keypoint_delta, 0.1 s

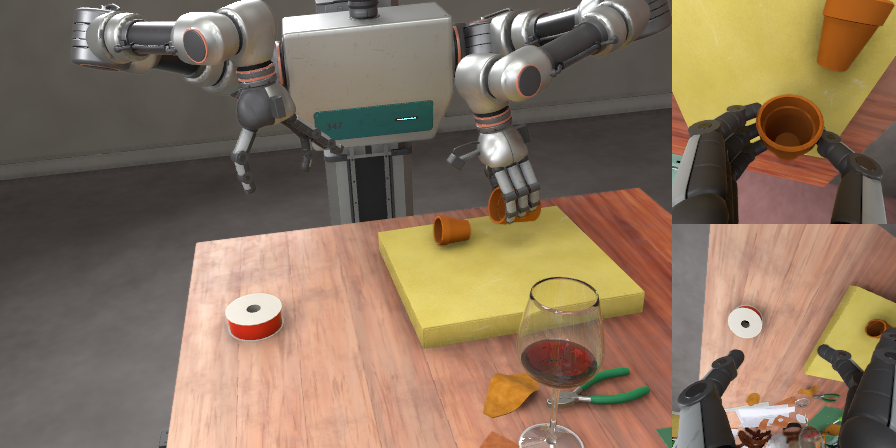R -130 450 1090, 11 99 -5, 84 -6 54, 86, tips 0 -57 145, 23 103 129, 0 47 147, -23 103 129. L 262 569 1150, 21 98 -3, -26 9 96, 52, tips 0 40 145, 23 -32 147, 0 -29 147, -23 -23 146. Camera 687, -4 45 89, 100 8 0

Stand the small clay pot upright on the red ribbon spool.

R539505513528499493491497506t500509500i500500500m500496500r500500500 L523494493466504469464504499t500480496i500513498m500512497r500510497
